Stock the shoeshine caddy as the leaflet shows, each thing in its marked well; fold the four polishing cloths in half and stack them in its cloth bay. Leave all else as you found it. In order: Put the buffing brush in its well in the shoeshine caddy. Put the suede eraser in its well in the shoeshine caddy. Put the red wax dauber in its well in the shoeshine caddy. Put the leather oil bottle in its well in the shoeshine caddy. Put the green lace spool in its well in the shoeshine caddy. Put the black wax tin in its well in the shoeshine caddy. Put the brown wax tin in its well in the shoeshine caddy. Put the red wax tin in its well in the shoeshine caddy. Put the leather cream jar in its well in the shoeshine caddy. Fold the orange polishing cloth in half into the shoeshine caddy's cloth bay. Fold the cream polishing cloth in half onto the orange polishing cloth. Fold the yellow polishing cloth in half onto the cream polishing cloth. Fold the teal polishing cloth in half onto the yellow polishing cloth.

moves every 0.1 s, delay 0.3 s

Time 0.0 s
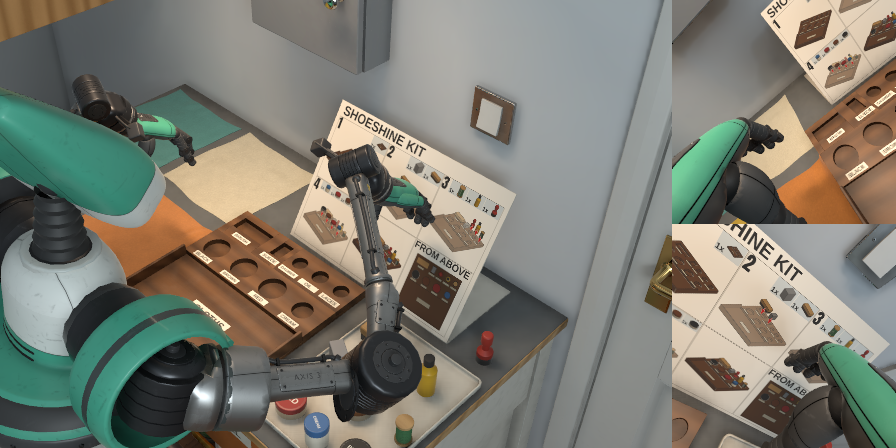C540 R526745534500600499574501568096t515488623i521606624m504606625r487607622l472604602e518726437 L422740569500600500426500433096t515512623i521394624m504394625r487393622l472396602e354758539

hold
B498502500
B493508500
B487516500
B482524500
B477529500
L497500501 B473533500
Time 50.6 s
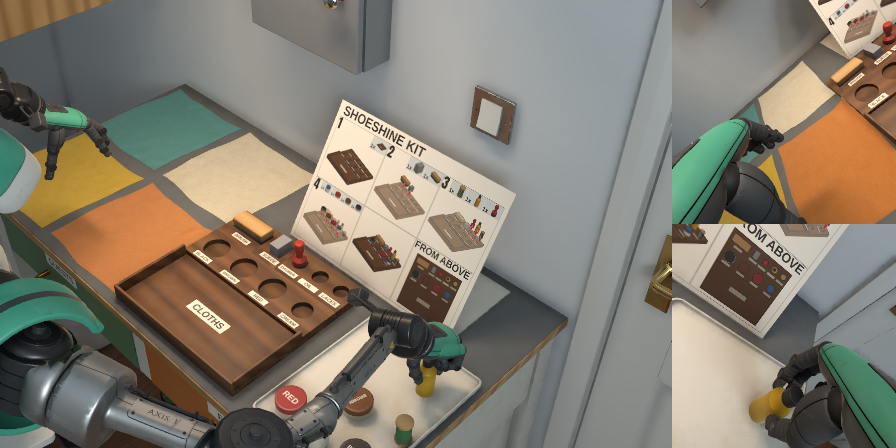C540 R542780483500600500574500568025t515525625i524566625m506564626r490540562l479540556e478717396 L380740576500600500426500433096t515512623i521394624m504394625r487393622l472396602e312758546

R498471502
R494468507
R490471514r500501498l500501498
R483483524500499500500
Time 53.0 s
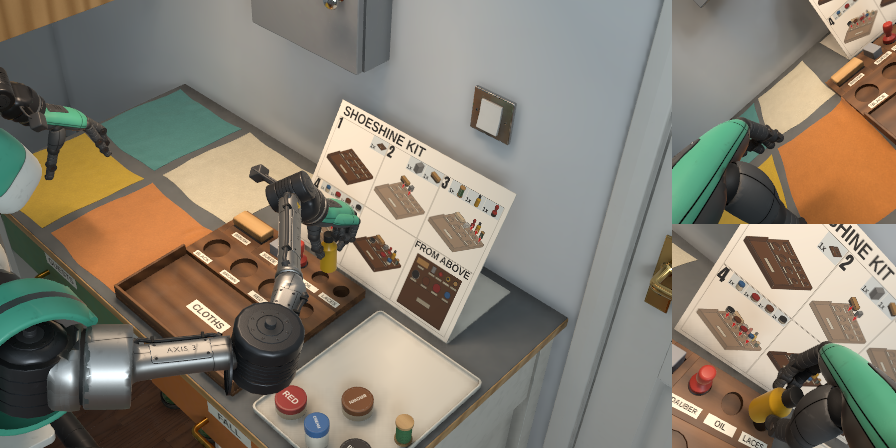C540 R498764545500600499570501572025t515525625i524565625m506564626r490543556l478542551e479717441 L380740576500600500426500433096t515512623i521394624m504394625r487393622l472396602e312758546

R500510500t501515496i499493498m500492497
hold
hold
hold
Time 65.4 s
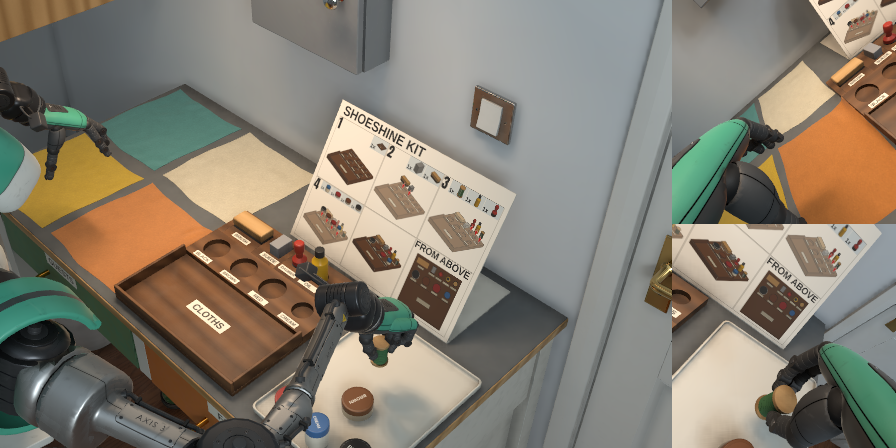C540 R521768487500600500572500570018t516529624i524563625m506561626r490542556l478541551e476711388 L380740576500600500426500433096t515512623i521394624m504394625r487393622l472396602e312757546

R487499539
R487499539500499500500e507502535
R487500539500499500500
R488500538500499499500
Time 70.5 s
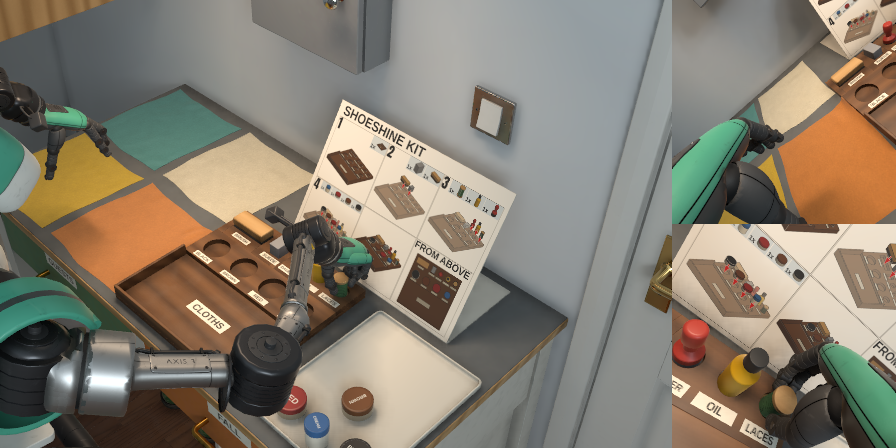C540 R505783539499600500568500573024t515525625i524565625m506563626r490543556l478541551e479724437 L380740576500600500426500433096t515512623i521394624m504394625r487393622l472396602e312757546

Rt500498500r500498506
Rl500501503
Rl500500504
Rr500500502l500500503
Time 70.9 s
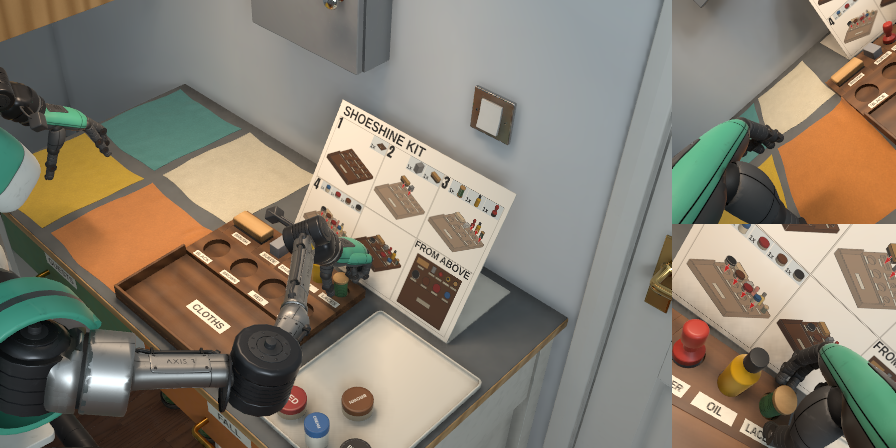C540 R505783539499600500568500573045t515516624i524576625m506577625r490540561l479539555e479724437 L380740576500600500426500433096t515512623i521394624m504394625r487393622l472396602e312757546

hold
hold
R500497499t500494500i500506500m500506500
R500493499t500489500i500512500m500511500
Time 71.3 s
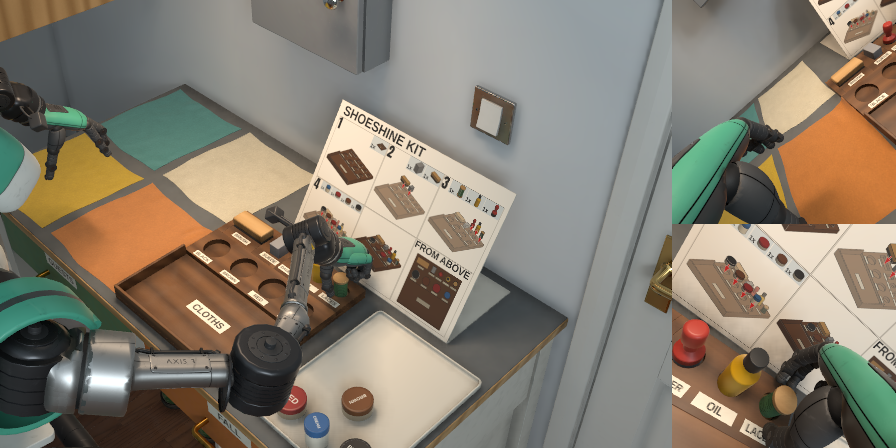C540 R505783539499600500568500573046t515516624i524577625m506577625r490540565l478539559e479724437 L380740576500600500426500433096t515512623i521394624m504394625r487393622l472396602e312757546

R500486499t500487500i500513500m500513500
R500478500
R499468498
R499464494
R501471482
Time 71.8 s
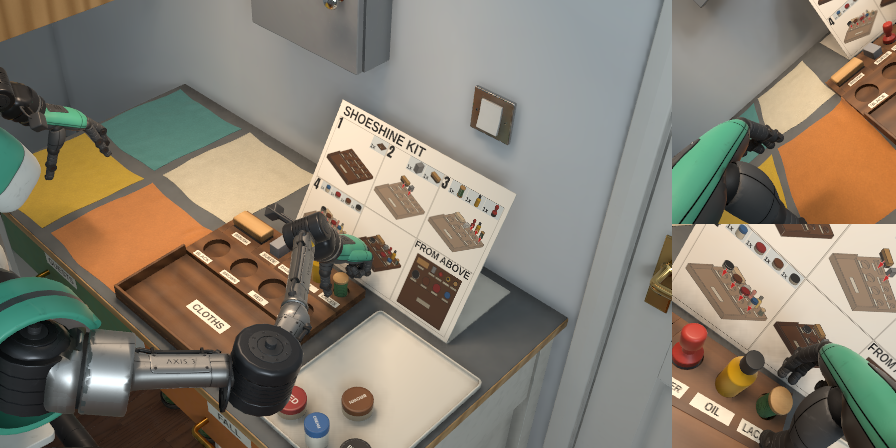C540 R505780539500600500569500573065t515507624i524587625m506587625r490540566l478539559e479723436 L380740576500600500426500433096t515512623i521394624m504394625r487393622l472396602e312757546

R502483469
R503492461e505493463
R503499459e503494461
R502502459e500496460
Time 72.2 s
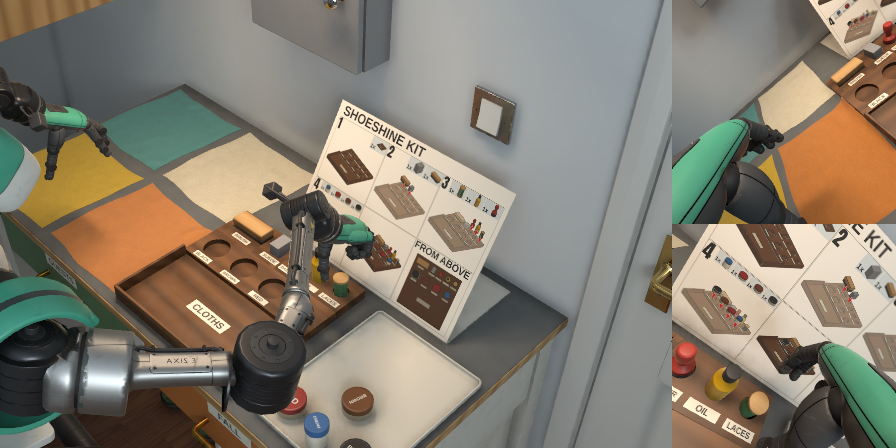C540 R506766534500600500568500573073t515503624i524591625m506591625r490540566l478539559e482718428 L380740576500600500426500433096t515512623i521394624m504394625r487393622l472396602e312757546

R502503458499500500500e497497460
R503502459e495495461
R502503458
R502503458
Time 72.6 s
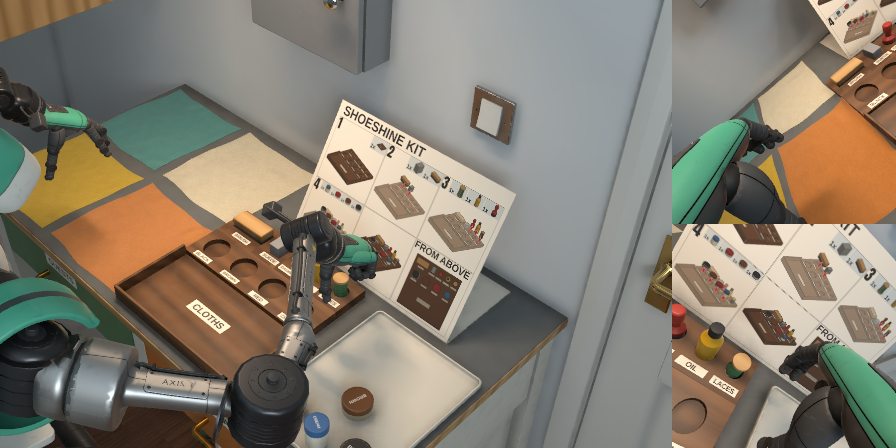C540 R507765516500600500569500573073t515503624i524591625m506591625r490540566l478539559e482716410 L380740576500600500426500433096t515512623i521394624m504394625r487393622l472396602e312757546

R503502459
R503502459
R502502459
R502502459500501500500
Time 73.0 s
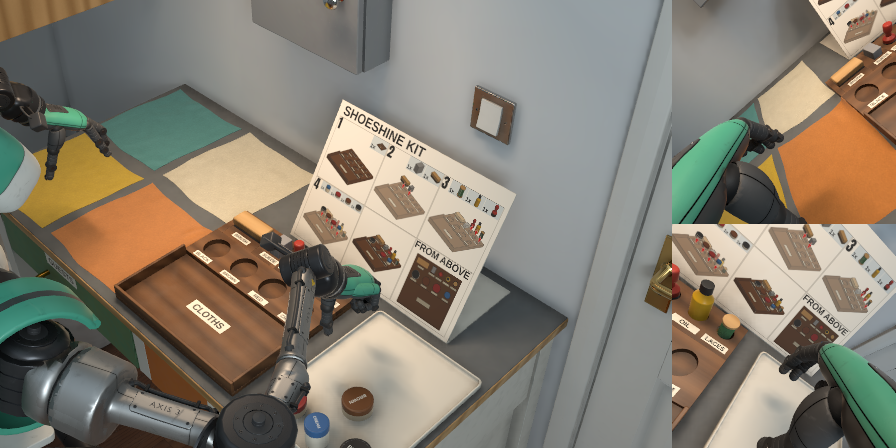C540 R508766498500600500569500573073t515503624i524591625m506591625r490540566l478539559e478713393 L380740576500600500426500433096t515512623i521394624m504394625r487393622l472396602e312758546

R503502459
R503502458
R503502458
R502502459
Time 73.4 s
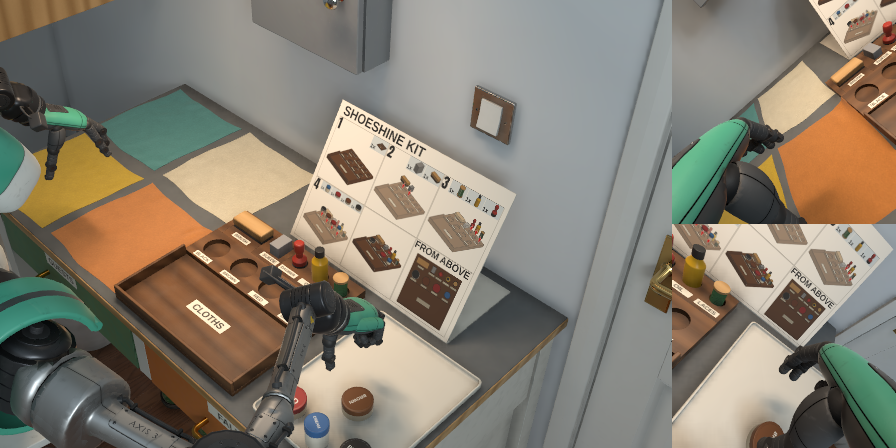C540 R509767480501600500569499572073t515503624i524591625m506591625r490540566l478539559e470708378 L380740576500600500426500433096t515512623i521394624m504394625r487393622l472396602e312758546

R502502459
R503504460
R502510462
R502521472
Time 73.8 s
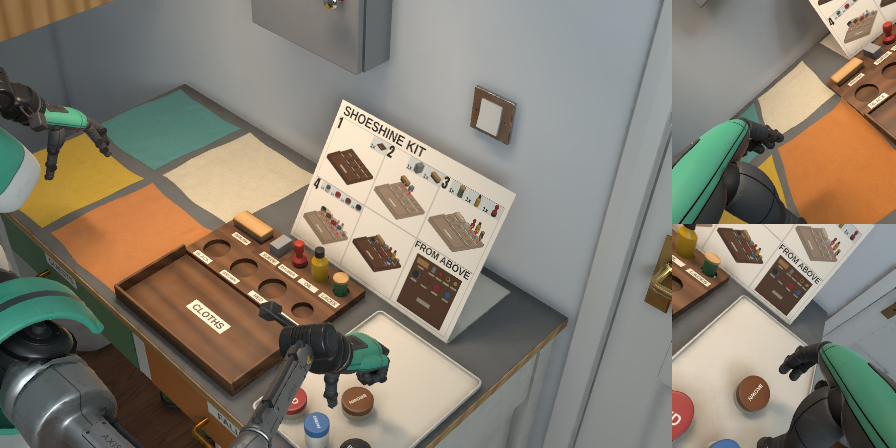C540 R510768464501600500569500572073t515503624i524591625m506591625r490540566l478539559e462704369 L380740576500600500426500433096t515512623i521394624m504394625r487393622l472396602e312758546

R501531484
R501532494
R501527499
R500518500
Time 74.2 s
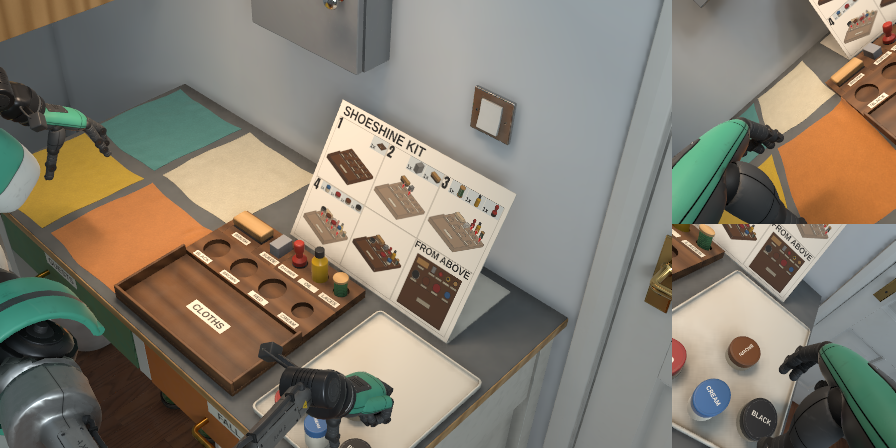C540 R511775448500600500569500572073t515503624i524591625m506591625r490540566l478539559e454698362 L380740576500600500426500433096t515512623i521394624m504394625r487393622l472396602e312758546

R499510499
R499504500
hold
hold
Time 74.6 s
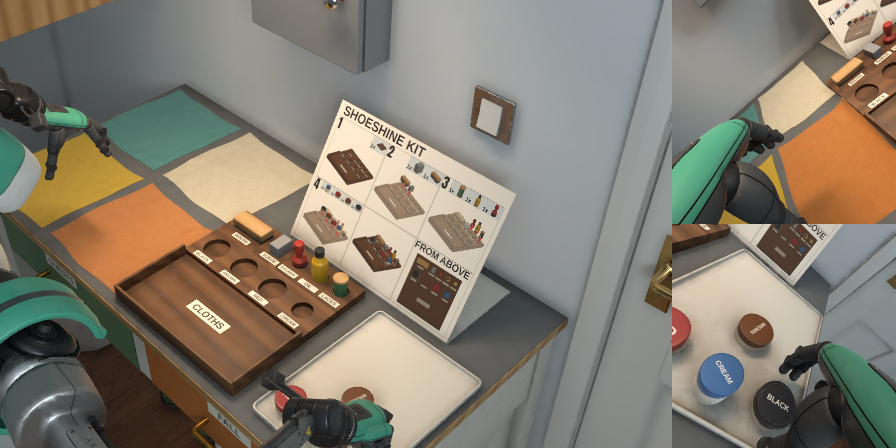C540 R511785447500600500569500572073t515503624i524591625m506591625r490540566l478539559e456700363 L380740576500600500426500433096t515512623i521394624m504394625r487393622l472396602e312758546

hold
Rt500506500i500494500m500495500
hold
Rt500506500i500494500m500495500
Rt500505500i500494500m500495500
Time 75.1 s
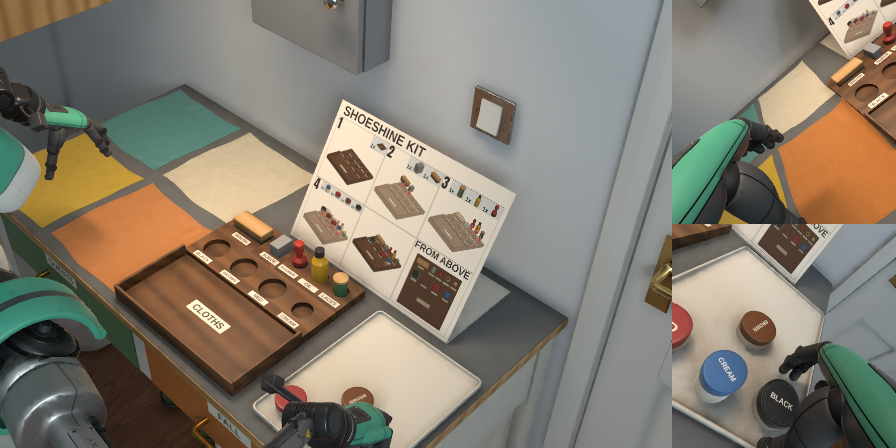C540 R511786447500600500569500572073t515503624i524591625m506591625r490540566l478539559e456700363 L380740576500600500426500433096t515512623i521394624m504394625r487393622l472396602e312757546

Rt500505500i500494500m500495500
Rt500505500i500495500m500495500
Rt500504500i500495500m500495500
Rt500504500i500495500m500495500
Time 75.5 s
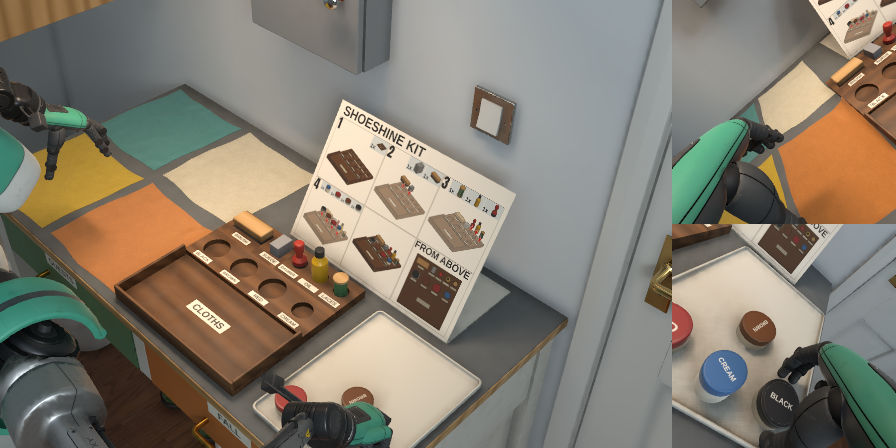C540 R511786447500600500569500572060t515509624i524583625m506585625r490540566l478539559e456700363 L380740576500600500426500433096t515512623i521394624m504394625r487393622l472396602e312757546

Rt500504500i500495500m500495500
Rt500499500i500501500m500495500
Rt500503500i499499500m500499500
Rt501510499i499496499m500497499r500500499l501500499
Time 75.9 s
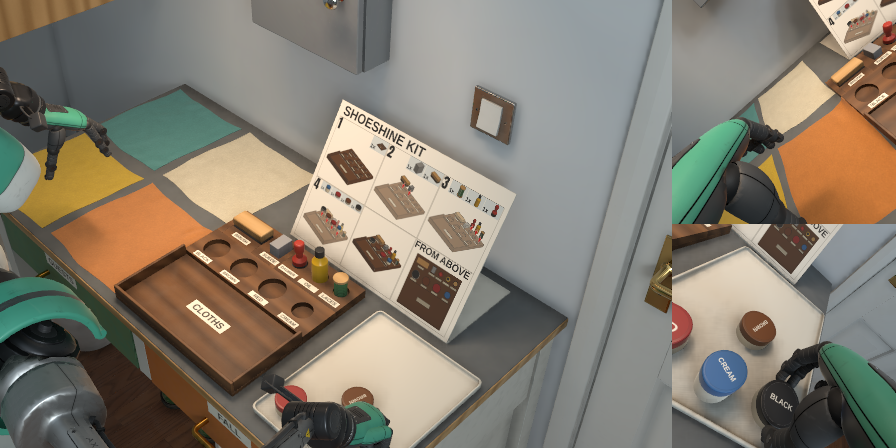C540 R511786447500600500569500572050t515514624i524578625m506579625r490540566l478539559e456700363 L380740576500600500426500433096t515512623i521394624m504394625r487393622l472396602e312758546

Rt501517498i499492499m500495499r500500497l501500497
Rt501519497i499491499m500493498
Ri499490499m500491498r500500497
Rr500500497l501500498
Rl501501498
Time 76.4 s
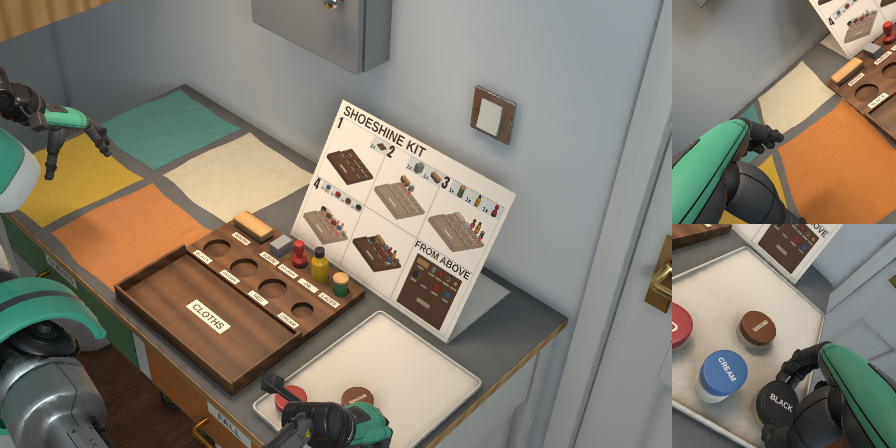C540 R511786447500600500569500572047t515515624i524577625m506577625r490540563l479539557e456700363 L380740576500600500426500433096t515512623i521394624m504394625r487393622l472396602e312758546

Rr500500497l500501498
Rt501518497r500501497l500500498
R500497500
R500493500r500501498l500501498
R500484500e494500495
R500474500
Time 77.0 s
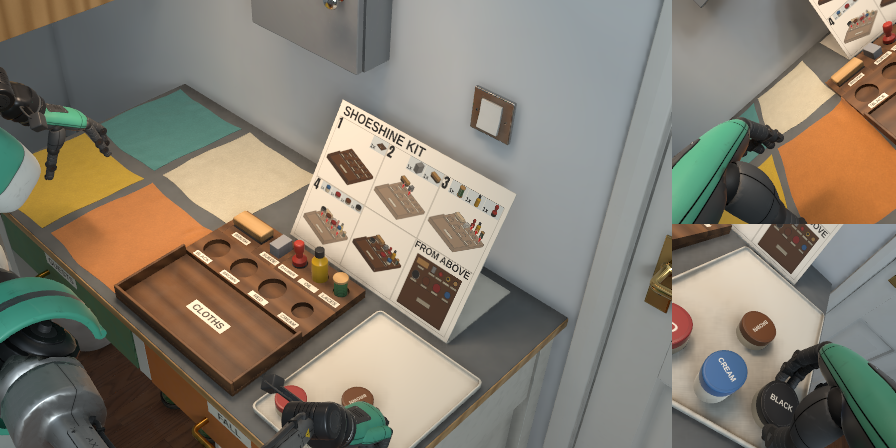C540 R511786447500600500569500572046t515515624i524576625m506577625r490540559l479540554e456700363 L380740576500600500426500433096t515512623i521394624m504394625r487393622l472396602e312758546

R499465502r500501499l500501499
R497460505
R492466514
R485480527500499500500r499501499l500500499
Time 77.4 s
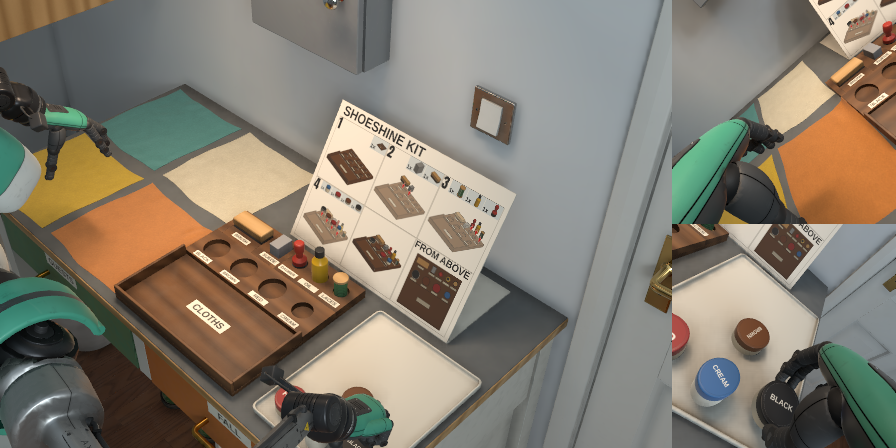C540 R511778447500600500569500572046t515515624i524576625m506577625r490541557l478541552e453699361 L380740576500600500426500433096t515512623i521394624m504394625r487393622l472396602e312758546

R480492536
R479498539500499500500
R478501539500499500500
R477501539500499500500
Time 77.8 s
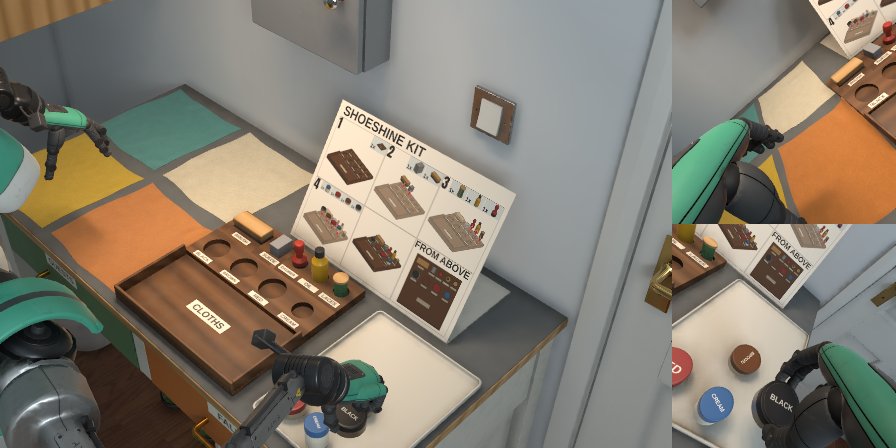C540 R507766454500600500569500573046t515515624i524576625m506577625r490542557l478542551e454699361 L380740576500600500426500433096t515512623i521394624m504394625r487393622l472396602e312758546

R477501539500499500500
R478501540500498500500
R478501540
R478501539e521514534
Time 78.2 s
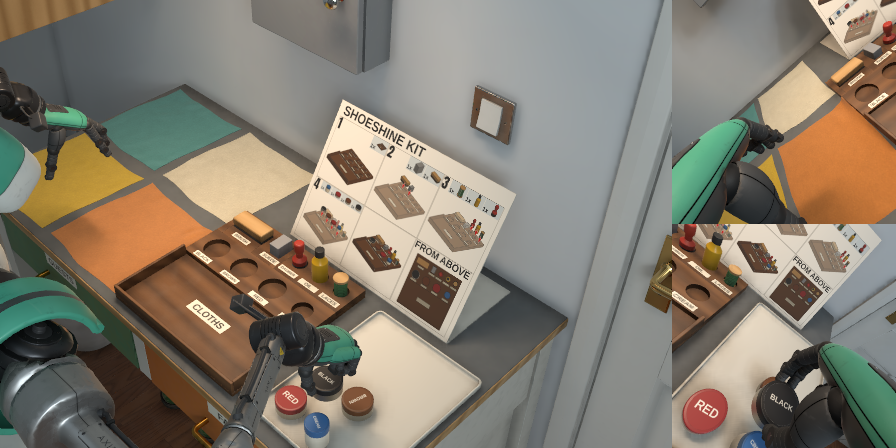C540 R498766470500600500568500573046t515515624i524576625m506577625r490542556l478542551e463704370 L380740576500600500426500433096t515512623i521394624m504394625r487393622l472396602e312758546

R478501539500499500500e520512537
R478500539
R477501539500499500500
R478500539501499500500
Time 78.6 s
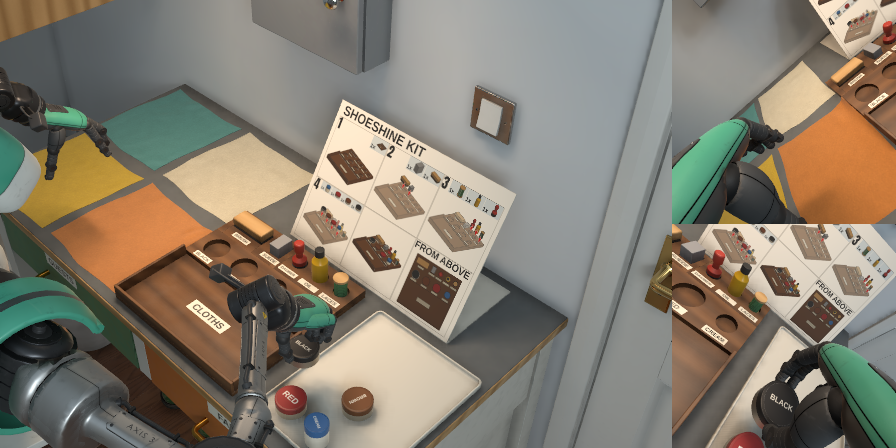C540 R488767487500600500567500575046t515515624i524576625m506577625r490542556l478542551e473711384 L380740576500600500426500433096t515512623i521394624m504394625r487393622l472396602e312757546

R478501539
R477501539500499500500
R477500539500498500500e503507545
R478500539e501505544
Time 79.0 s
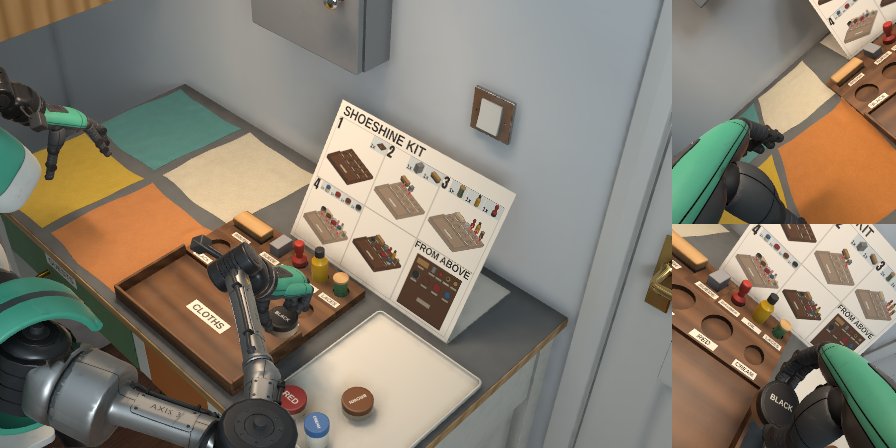C540 R479767505500600500565500576046t515515624i524576625m506577625r490542556l478542551e480717401 L380740576500600500426500433096t515512623i521394624m504394625r487393622l472396602e312758546

R478501538e498505544
R477502538500499500500e495506544
R478499539e491504543
R478501539501499500500e489504542
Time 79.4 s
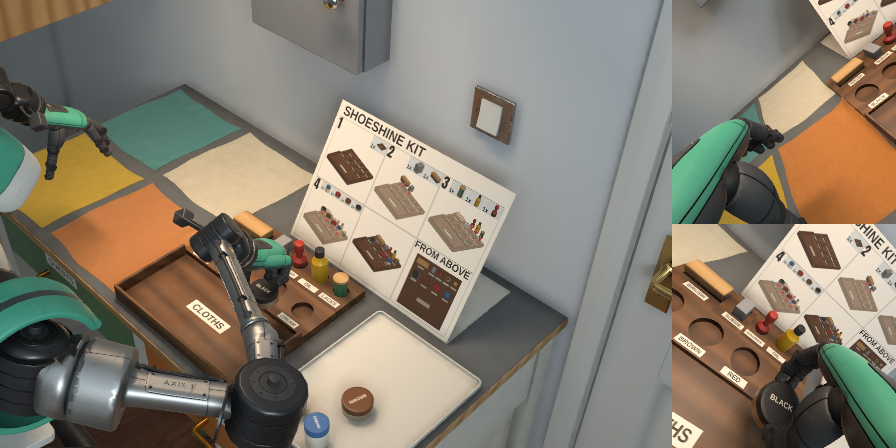C540 R469767522500600499564500577046t515515624i524576625m506577625r490542556l478542551e481721421 L380740576500600500426500433096t515512623i521394624m504394625r487393622l472396602e312757546

R477501539501499500500e487503541
R477502538e484502540
R478500539501499500500
R478500539
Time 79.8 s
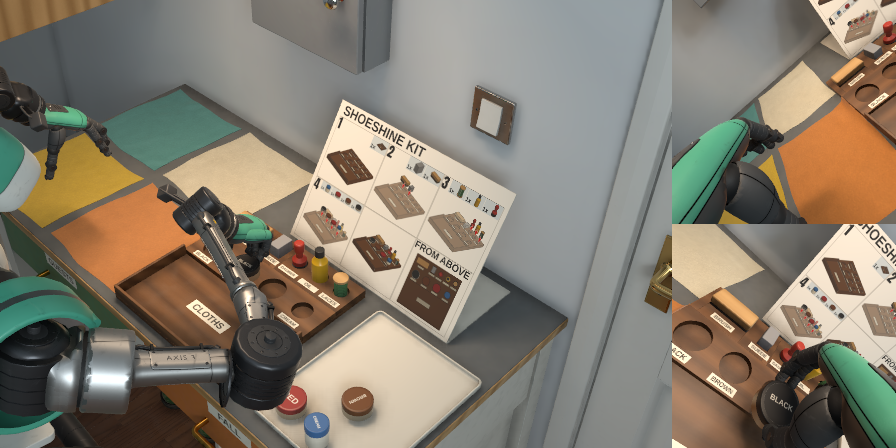C540 R460768539500600499563500578046t515515624i524576625m506577625r490542556l478542551e478723440 L380740576500600500426500433096t515512623i521394624m504394625r487393622l472396602e312757546

R478502538501499500500
R479505538501498500500
R484513530
R491523517e486506514
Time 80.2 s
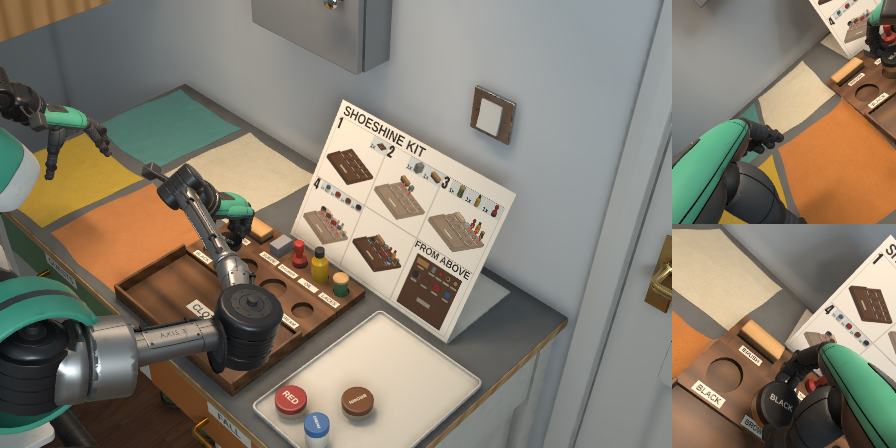C540 R450769555500600499562501578046t515515624i524576625m506577625r490542556l478542551e470723458 L380740576500600500426500433096t515512623i521394624m504394625r487393622l472396602e312757545

R497525506
R500519500
R500511499
hold
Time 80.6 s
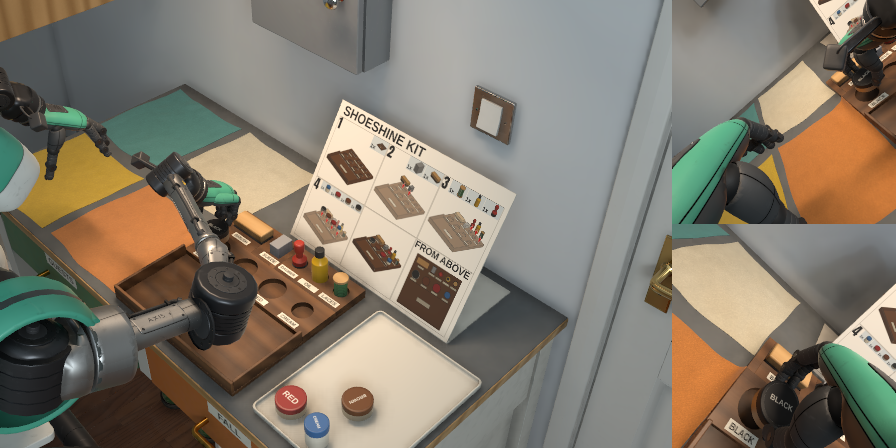C540 R443775568500600499561501579046t515515624i524576625m506577625r490542556l478542551e461725469 L380740576500600500426500433096t515512623i521394624m504394625r487393622l472396602e312757546

hold
hold
hold
R501500500
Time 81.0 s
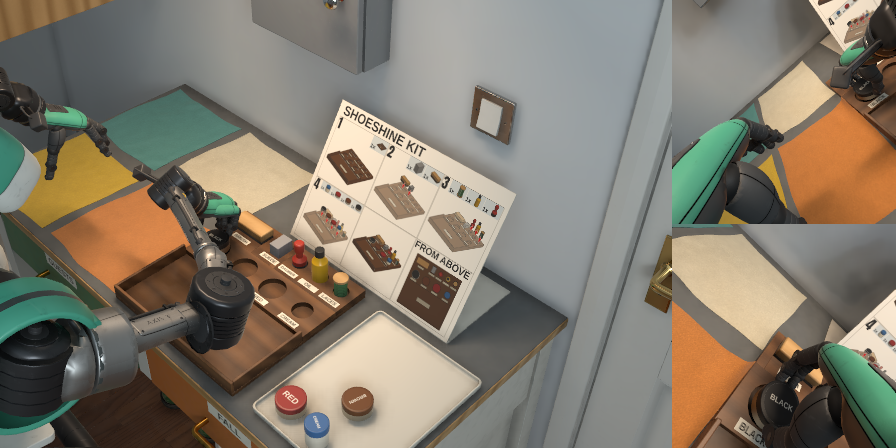C540 R443781568500600500561500579046t515515624i524576625m506577625r490542556l478542551e460727469 L380740576500600500426500433096t515512623i521394624m504394625r487393622l472396602e312757546

R501502500
R500503500
R500503500
R500503500
R500504500
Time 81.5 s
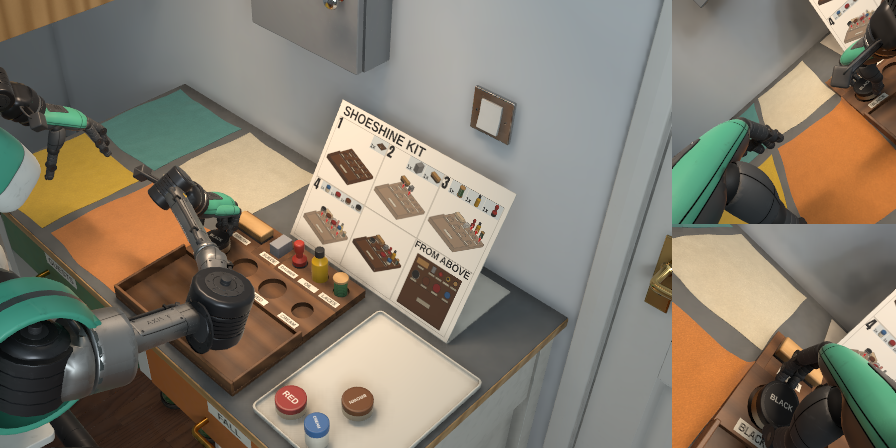C540 R443781568500600500561500579046t515515624i524576625m506577625r490542556l478542551e460728468 L380740576500600500426500433096t515512623i521394624m504394625r487393622l472396602e312757546

R500504500
R500504500
R500505499
R501505499
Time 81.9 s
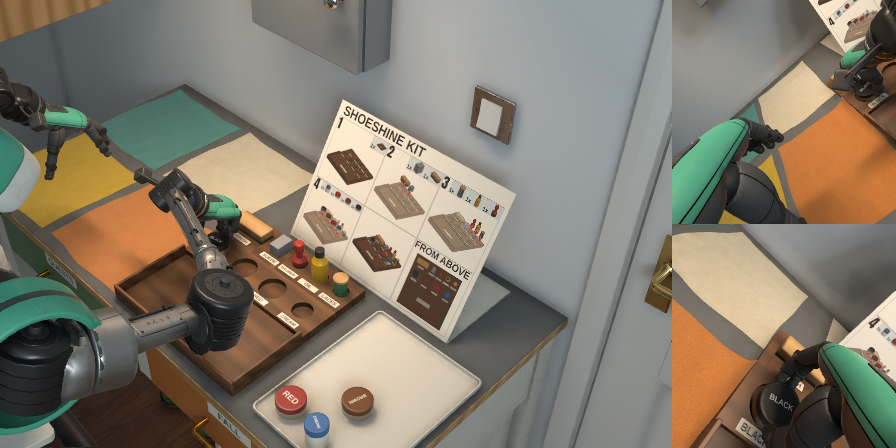C540 R443783569500600500561500579046t515515624i524576626m506577625r490542556l478542551e459728469 L380740576500600500426500433096t515512623i521394624m504394625r487393622l472396602e312757546

R501499500
hold
hold
hold
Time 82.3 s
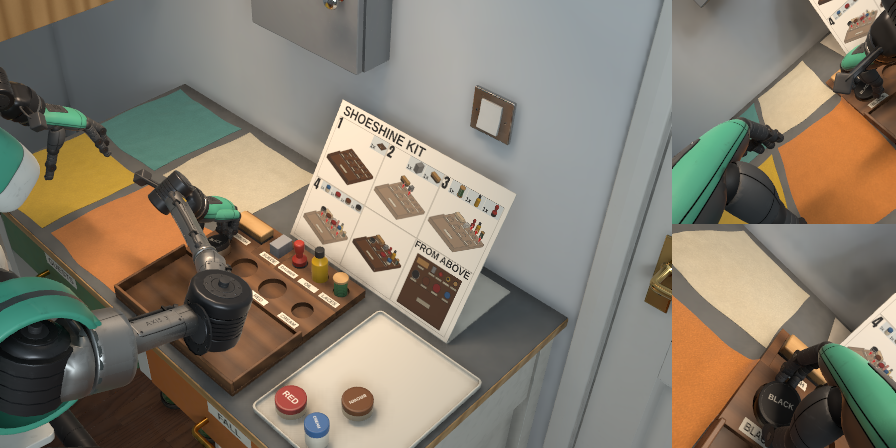C540 R442783569500600500561500579046t515515624i524576626m506577625r490542556l478542551e459729469 L380740576500600500426500433096t515512623i521394624m504394625r487393622l472396602e312757546

hold
hold
R501500499
R500500499
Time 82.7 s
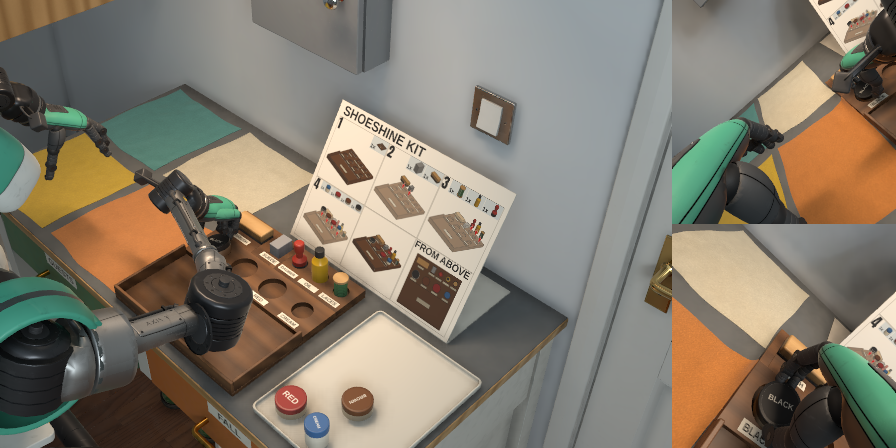C540 R443783569500600500561500579046t515515624i524576626m506577625r490542556l478542551e459729469 L380740576500600500426500433096t515512623i521394624m504394625r487393622l472396602e312757546

R500500500
R499500501
hold
R498499501
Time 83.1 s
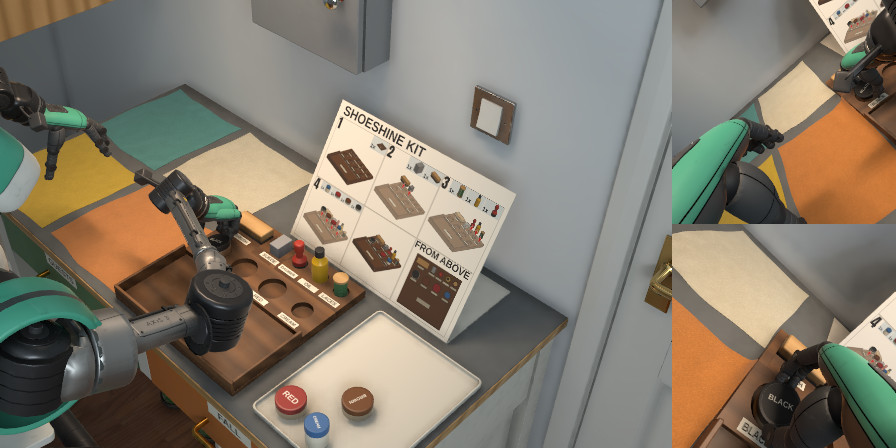C540 R443783569500600500561500579046t515515624i524576626m506577625r490542556l478542551e459729469 L380740576500600500426500433096t515512623i521394624m504394625r487393622l472396602e312757546

hold
R499499501
R499500501
hold
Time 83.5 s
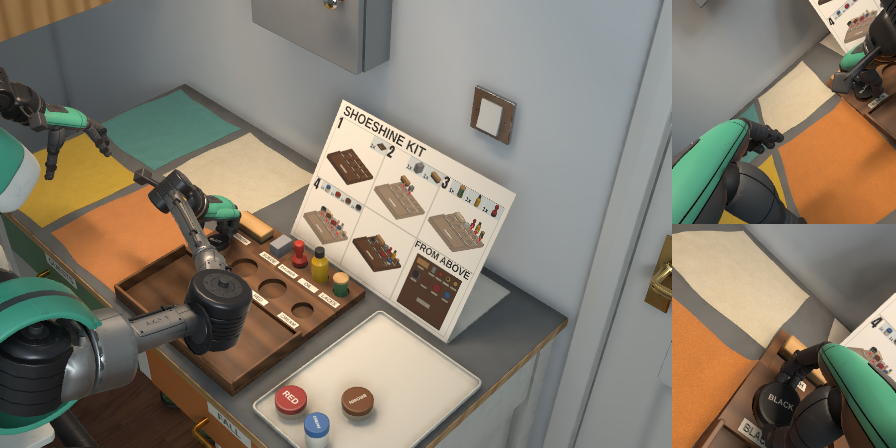C540 R442783569500600500561500579046t515515624i524576626m506577625r490542556l478542551e459729469 L380740576500600500426500433096t515512623i521394624m504394625r487393622l472396602e312757546

hold
hold
hold
R501500499
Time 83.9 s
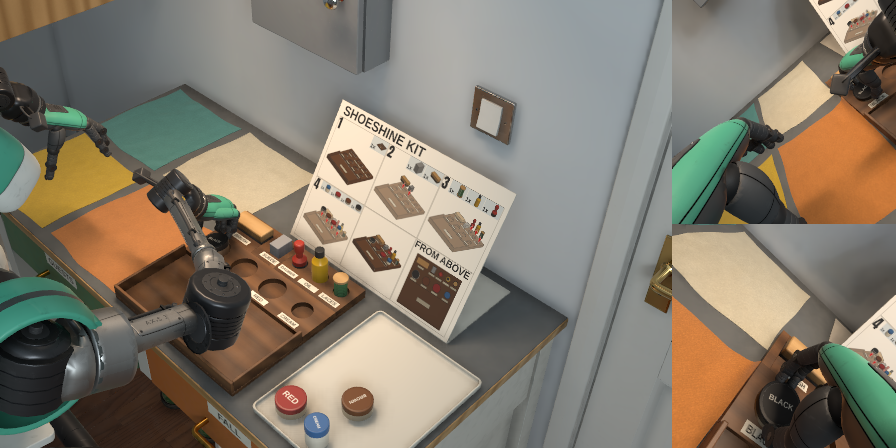C540 R442783569500600500561500579046t515516624i524576626m506577625r490542556l478542551e458729469 L380740576500600500426500433096t515512623i521394624m504394625r487393622l472396602e312757546

R501501499
R501502499
hold
R501501499
R501502499
R501502499
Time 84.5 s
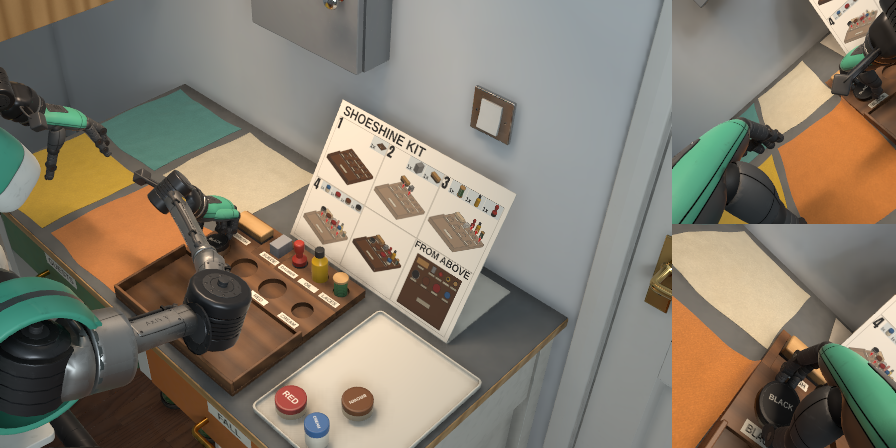C540 R442784569500600500561500579046t515516624i524576626m506577625r490542556l478542551e458729469 L380740576500600500426500433096t515512623i521394624m504394625r487393622l472396602e312757546

R501503499
hold
R500502500
hold
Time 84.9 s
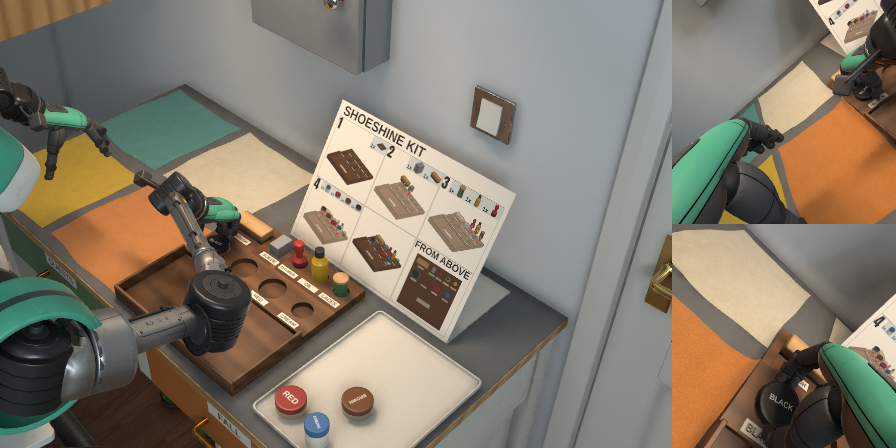C540 R442784569500600500561500579046t515515624i524576626m506577625r490542556l478542551e458729469 L380740576500600500426500433096t515512623i521394624m504394625r487393622l472396602e312757546

hold
R500500500
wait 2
R500500500
Rt501511499i499495499m500495499
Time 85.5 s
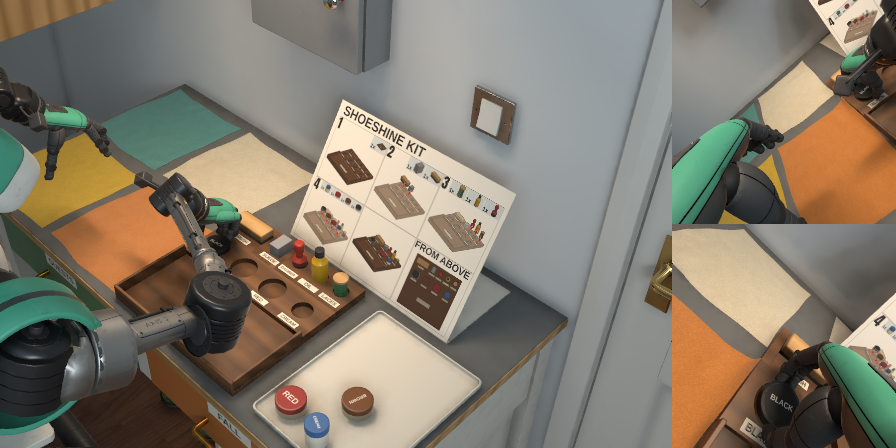C540 R443785569500600500561500579046t515515624i524576625m506577625r490542556l478542551e458730469 L380740576500600500426500433096t515512623i521394624m504394625r487393622l472396602e312757546

Rt500502500i500499500m500499500
Rt500499500i500501500m500501500
Rt500499500i500502500m500502500
Rt500499500i500502500m500502500
Rt500498500i500503500m500503500
Rt500493500i500508500m500507500r500499502l500499502
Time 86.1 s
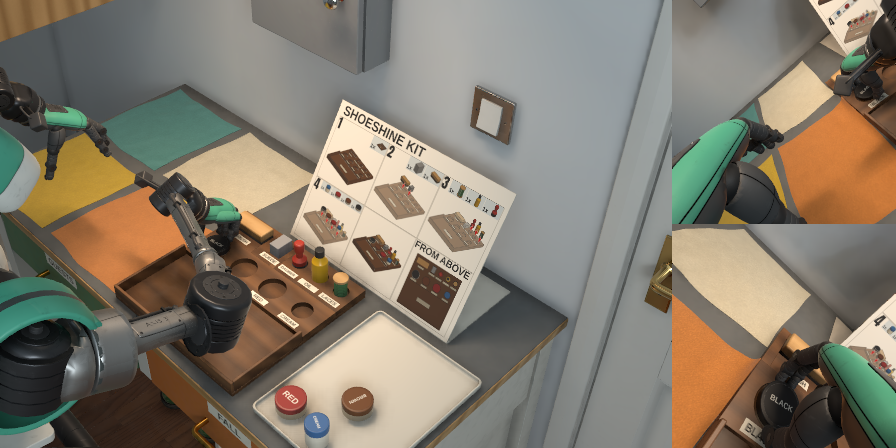C540 R443785569500600500561500579049t515513624i524577625m506578625r490542556l478542551e458729469 L380740576500600500426500433096t515512623i521394624m504394625r487393622l472396602e312757546

Rt500492500i500509500m500508500r500499504l500499503
Rt500495500r501497505l501497504
Rr500499506l501499505
hold
Rr500501503l501500503
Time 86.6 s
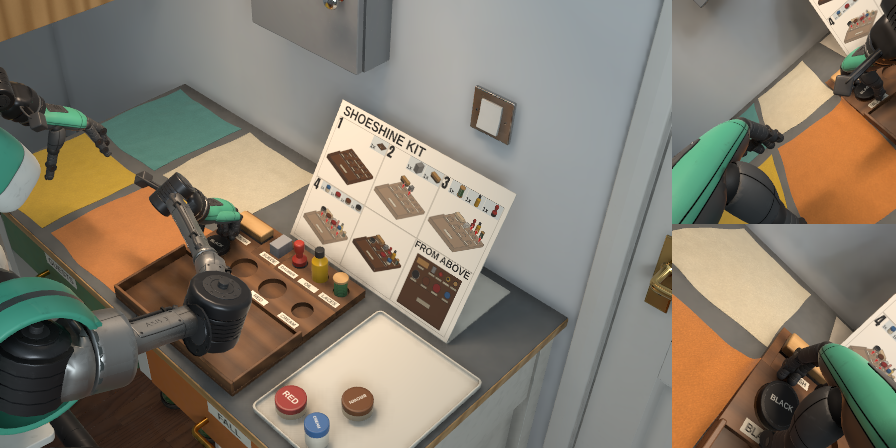C540 R443785569500600500561500579062t515508624i524584626m506585625r490541558l478541552e458730469 L380740576500600500426500433096t515512623i521394624m504394625r487393622l472396602e312757546

Rr500500502l500500502
Rr500500502l500500502
hold
Rr500500501
